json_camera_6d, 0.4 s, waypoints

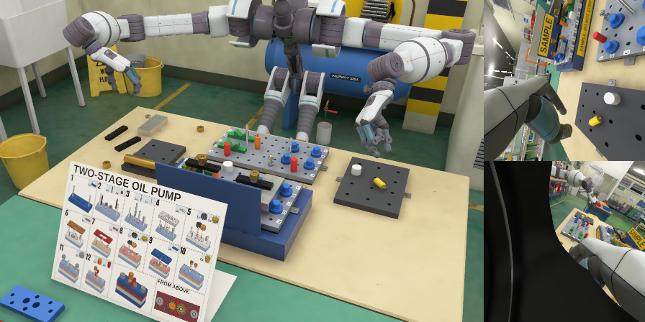R -440 -275 1729, 6 75 66, 92 21 -32, 74, tips 22 11 154, 34 105 155, 9 105 155. L 416 -35 1372, 36 93 3, 81 -33 49, 12, tips 21 -35 153, 23 -81 154, 9 -54 92. Base. Camera 877, -1 -83 -55
{"right": {"position": [-0.440, -0.275, 1.729], "rotation": [0.381, -0.631, 0.676, 0.922, 0.211, -0.323], "gripper": 0.074, "thumb": [0.022, 0.011, 0.154], "index": [0.034, 0.105, 0.155], "middle": [0.009, 0.105, 0.155]}, "left": {"position": [0.416, -0.035, 1.372], "rotation": [-0.467, 0.156, 0.871, 0.806, -0.329, 0.491], "gripper": 0.012, "thumb": [0.021, -0.035, 0.153], "index": [0.023, -0.081, 0.154], "middle": [0.009, -0.054, 0.092]}, "base": [0.000, 0.000, 0.000]}

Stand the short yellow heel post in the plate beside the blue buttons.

{"right": {"position": [-0.440, -0.276, 1.729], "rotation": [0.381, -0.630, 0.676, 0.922, 0.211, -0.323], "gripper": 0.074, "thumb": [0.022, 0.010, 0.154], "index": [0.034, 0.106, 0.155], "middle": [0.009, 0.105, 0.155]}, "left": {"position": [0.422, 0.031, 1.414], "rotation": [-0.232, 0.341, 0.911, 0.924, -0.217, 0.316], "gripper": 0.015, "thumb": [0.021, -0.033, 0.153], "index": [0.023, -0.083, 0.155], "middle": [0.009, -0.054, 0.093]}, "base": [0.000, 0.000, 0.000]}
